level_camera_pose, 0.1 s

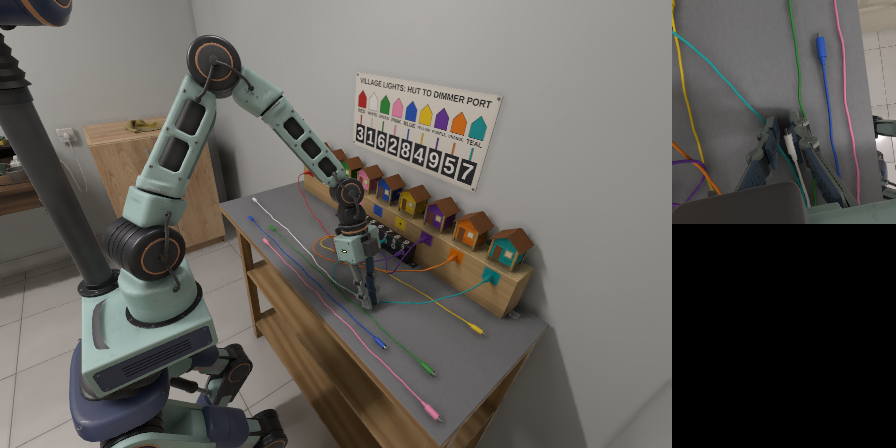R 100 573 565, 25 93 -26, -70 -1 -71, 17. Base. Camera 598, 1 53 85, 100 -2 0
R525643391525593474430499429017 B500500500

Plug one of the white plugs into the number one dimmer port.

R522644394525593474429499429017
